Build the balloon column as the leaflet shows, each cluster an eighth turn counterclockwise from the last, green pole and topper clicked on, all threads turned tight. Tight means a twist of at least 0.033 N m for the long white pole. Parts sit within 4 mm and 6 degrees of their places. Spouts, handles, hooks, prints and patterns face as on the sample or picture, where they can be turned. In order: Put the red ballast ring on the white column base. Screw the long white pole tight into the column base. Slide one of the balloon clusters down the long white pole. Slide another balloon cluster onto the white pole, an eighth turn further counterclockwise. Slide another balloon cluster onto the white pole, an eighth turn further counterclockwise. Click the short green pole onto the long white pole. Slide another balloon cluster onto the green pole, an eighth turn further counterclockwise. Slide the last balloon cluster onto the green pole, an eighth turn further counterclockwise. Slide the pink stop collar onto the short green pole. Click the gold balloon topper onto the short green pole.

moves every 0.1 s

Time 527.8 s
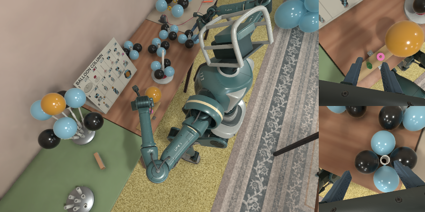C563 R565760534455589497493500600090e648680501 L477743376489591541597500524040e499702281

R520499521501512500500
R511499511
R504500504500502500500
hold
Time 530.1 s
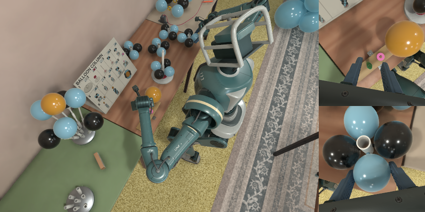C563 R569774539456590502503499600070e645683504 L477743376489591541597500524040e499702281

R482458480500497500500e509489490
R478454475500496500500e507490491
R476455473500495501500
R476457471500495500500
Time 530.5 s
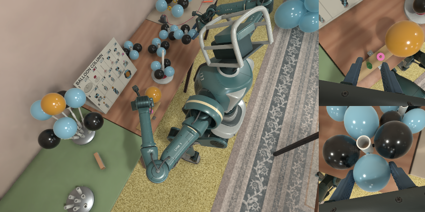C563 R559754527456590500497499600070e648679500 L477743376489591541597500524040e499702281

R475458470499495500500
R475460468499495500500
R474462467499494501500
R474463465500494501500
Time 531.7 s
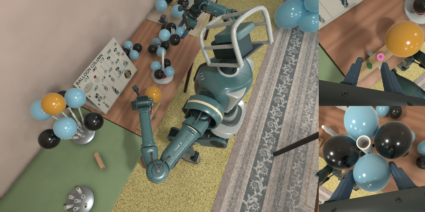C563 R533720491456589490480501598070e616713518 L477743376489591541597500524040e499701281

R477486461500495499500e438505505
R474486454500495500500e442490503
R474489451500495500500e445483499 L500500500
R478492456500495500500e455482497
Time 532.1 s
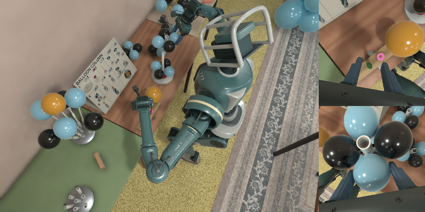C563 R522714471458590487472501596070e591711519 L477743376489591541597500524040e499701281

R483496467e467487496
R490498480499498501500
hold
R499500498
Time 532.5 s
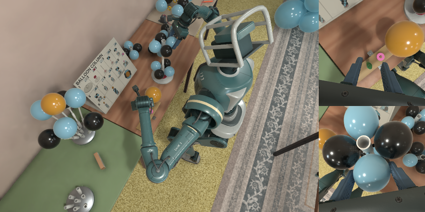C563 R518713464458590485470501595070e581707518 L477743376489591541597500524040e499701281

hold
R500500500
R500503500
R500509500
R500517500
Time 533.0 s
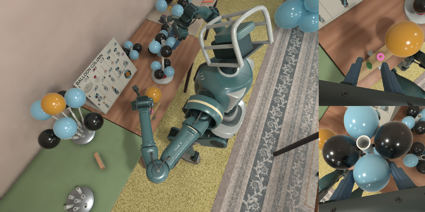C563 R518715464458589485470501595070e582708518 L477743376490591541597500524040e499701281

R500524500
R500529500
R500534500
R501542500
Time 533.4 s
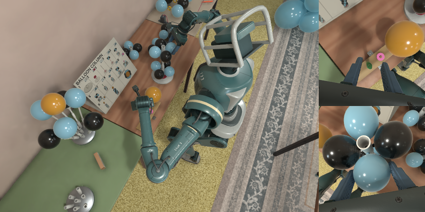C563 R518727464458589486470501595070e587714518 L477743376490591541597500524040e499701281

R501550500
R500552500
R500547500
R500536500
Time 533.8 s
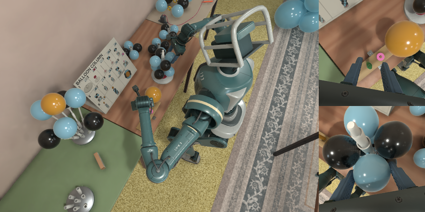C563 R518747464458590486470501595070e595722517 L477743376490591541597500524040e499701281

R500524500
R500513500
R500505500
hold
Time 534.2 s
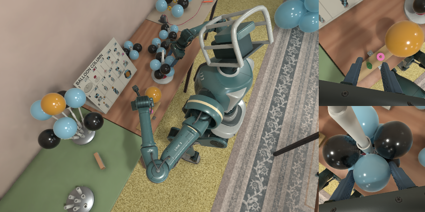C563 R518754464458590486470501595070e597724517 L477743376489591541597500524040e499701281

hold
R500501500500500499520
hold
hold
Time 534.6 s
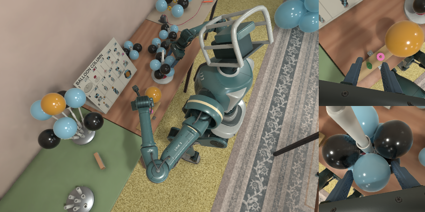C563 R518755464458590486470501595085e597724517 L477743376490591541597500524040e499701281

R501499501
R509496503
R518494508
R523494519
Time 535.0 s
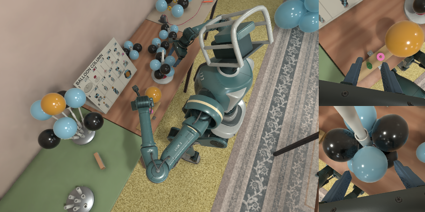C563 R523753466458590486470501595090e602722518 L477743376490591541597500524040e499701281

R523496531500499500500
R520498541500498501500
R517500548499496501500
R513502552499495501500
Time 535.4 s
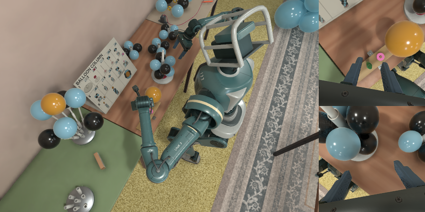C563 R531752484458589484466501594090e623709517 L477743376490590541597500524040e499701281

R510503553500496501500
R508504553500496501500
R507504553500495501500
R506504553500495501500
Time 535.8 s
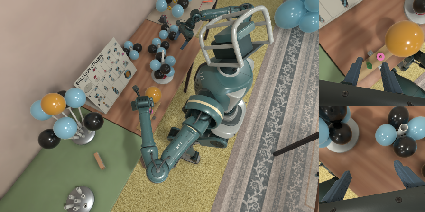C563 R534753506457588481460501592090e632700514 L477743376490591541597500524040e499701281

R504504554500495501500
R503505553500495501500
R501506553500495501500
R499506553500496501500
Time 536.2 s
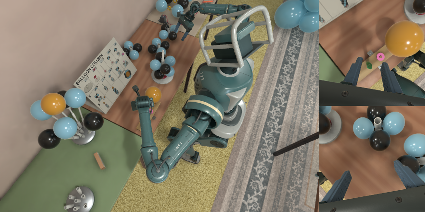C563 R536755529457587477454501589090e630702515 L477743376489591541597500524040e499701281

R496506553501496501500
R494507554501496501500
R492507553500496501500e462522508
R490507551500496501500
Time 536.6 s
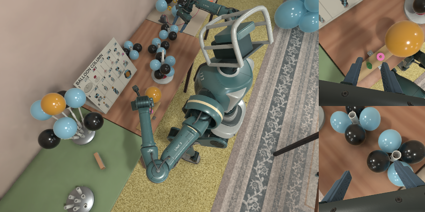C563 R534758551457586474449501586090e618712518 L477743376489591541597500524040e499701281

R488506548501496501500
R489507538501497501500
R492505527501498500500
R496502514
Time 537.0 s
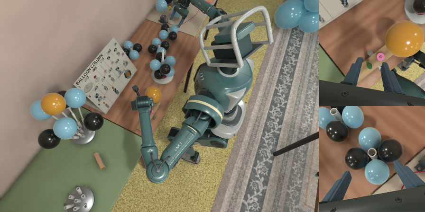C563 R530760564457585472445500584090e599716519 L477743376489591541597500524040e499701281

R498500505
R499500501501500500500
hold
hold
R500500500
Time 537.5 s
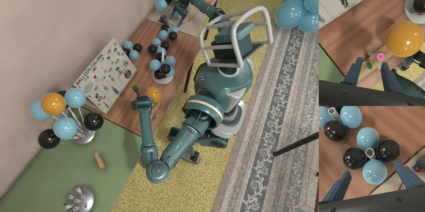C563 R530760565457586472445499584090e597716519 L477743376490591541597500524040e499701281

hold
R500505500
R500515500
R500526500
R500533500
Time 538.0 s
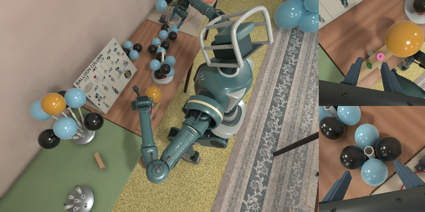C563 R530764565457586472445499584090e596718519 L477743376490591541597500524040e499701281

R500532500500499500500
R501527501
R500519501500500500478
R500510500
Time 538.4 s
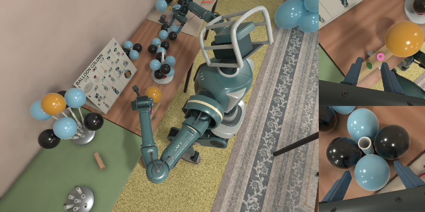C563 R530778565457586472445500583089e593722517 L477743376490591541597500524040e499701281

R500504500
hold
hold
R500500500
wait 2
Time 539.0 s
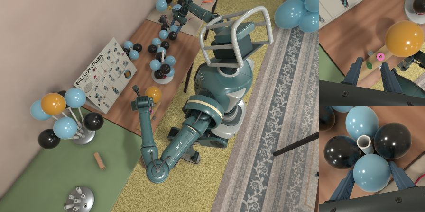C563 R530779565457586472445499583070e592722517 L477743376489591541597500524040e499701281

R499490497
R498479492
R497467484500498500500
R495460476500497500500
